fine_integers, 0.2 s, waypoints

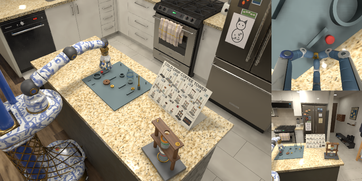R 693 76 25, 0 1 -100, -23 97 1, 15, tips 0 -18 132, 12 6 133, -14 7 133. Base. Camera -109 -1222 1163, 48 55 -68, 75 -66 0
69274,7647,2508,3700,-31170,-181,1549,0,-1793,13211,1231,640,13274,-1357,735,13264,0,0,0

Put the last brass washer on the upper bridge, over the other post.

68168,5179,5276,3020,-31244,-180,43,0,-1524,13110,734,381,12941,-846,488,12937,2,-2,1
